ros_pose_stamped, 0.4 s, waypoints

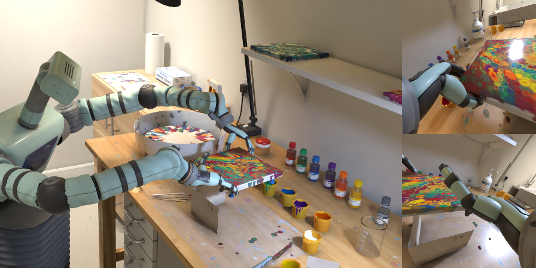R 791 -50 131, 7 56 -83, 98 11 16, 44, tips 99 27 39, 17 61 105, 3 107 101. L 816 196 136, 9 -45 -89, -98 -18 -1, 49, tips 13 -9 104, 17 -70 105, 4 -70 105. Camera 1035 -1253 799, -22 90 -37, 96 26 6
right_pose: {position: {x: 0.7908, y: -0.0501, z: 0.1309}, orientation: {x: -0.619, y: -0.728, z: -0.245, w: 0.160}}
right_gripper: {position: 0.0441}
right_thumb: {thumb_x: 0.0991, thumb_y: 0.0273, thumb_z: 0.0392}
right_index: {index_x: 0.0172, index_y: 0.0612, index_z: 0.1052}
right_middle: {middle_x: 0.0032, middle_y: 0.1067, middle_z: 0.1007}
left_pose: {position: {x: 0.8161, y: 0.1964, z: 0.1362}, orientation: {x: 0.748, y: -0.622, z: 0.182, w: 0.147}}
left_gripper: {position: 0.0487}
left_thumb: {thumb_x: 0.0129, thumb_y: -0.0086, thumb_z: 0.1043}
left_index: {index_x: 0.0174, index_y: -0.0699, index_z: 0.1053}
left_middle: {middle_x: 0.0036, middle_y: -0.0700, middle_z: 0.1052}

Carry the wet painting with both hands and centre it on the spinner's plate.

right_pose: {position: {x: 0.7463, y: 0.0156, z: 0.1323}, orientation: {x: -0.625, y: -0.726, z: -0.243, w: 0.155}}
right_gripper: {position: 0.0433}
right_thumb: {thumb_x: 0.0991, thumb_y: 0.0275, thumb_z: 0.0385}
right_index: {index_x: 0.0181, index_y: 0.0612, index_z: 0.1052}
right_middle: {middle_x: 0.0031, middle_y: 0.1049, middle_z: 0.1019}
left_pose: {position: {x: 0.7602, y: 0.2637, z: 0.1371}, orientation: {x: 0.742, y: -0.630, z: 0.173, w: 0.150}}
left_gripper: {position: 0.0474}
left_thumb: {thumb_x: 0.0141, thumb_y: -0.0090, thumb_z: 0.1045}
left_index: {index_x: 0.0181, index_y: -0.0693, index_z: 0.1056}
left_middle: {middle_x: 0.0036, middle_y: -0.0701, middle_z: 0.1052}
